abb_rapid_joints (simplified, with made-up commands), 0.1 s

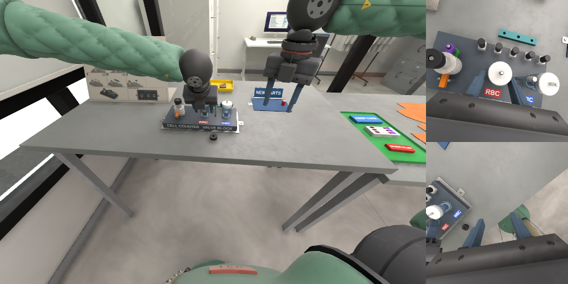R joints 140 64 -113 137 -60 91 -67, 477 -266 1022, 0 0 -100, -70 -71 0, 56. L joints 116 26 -103 125 -103 73 -92, 639 -67 930, 48 -12 -87, -25 -97 0, 49. Torso joints 465. Camera 141 -17 1228, 71 -12 -69, -17 -99 0
T_ROB_R: MoveAbsJ [139.5,64.4,-113.0,136.7,-60.3,91.0,-67.4], v10, fine, tool0;
T_ROB_R: g_MoveTo 56.0;
T_ROB_L: MoveAbsJ [115.5,26.4,-103.2,124.9,-103.0,72.8,-92.2], v10, fine, tool0;
T_ROB_L: g_MoveTo 49.4;
Set_torso [464.5];

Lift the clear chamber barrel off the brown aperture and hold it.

T_ROB_R: MoveAbsJ [139.5,64.4,-113.0,136.7,-60.4,90.9,-67.3], v10, fine, tool0;
T_ROB_L: MoveAbsJ [114.3,25.8,-104.3,124.2,-104.8,72.0,-91.7], v150, fine, tool0;
